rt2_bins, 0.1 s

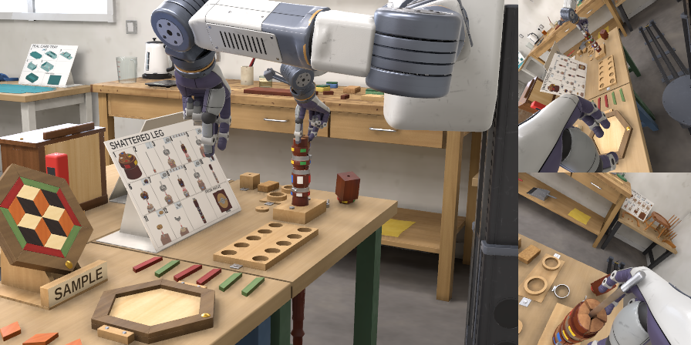R 328 -596 218, 10 -10 -99, -48 -88 4, 54, tips 11 3 124, 27 87 126, 6 58 125, -10 42 59, -21 40 54. L 401 331 370, 0 0 -100, 3 100 0, 31, tips 13 -24 124, 21 -74 125, 4 -67 125, -10 -42 57, -22 -41 51. Base. Camera 181 1407 587, 13 -96 -23, -99 -14 0

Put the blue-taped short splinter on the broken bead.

0 128 128 127 128 128 128 111 128 128 128 128 128 128 128 128 128 128 128 128 128 128 128 128 128 128 128 128 128 172 128 128 128 128 128 128 128 128 128 128 128 128 128 128 128 128 128 128
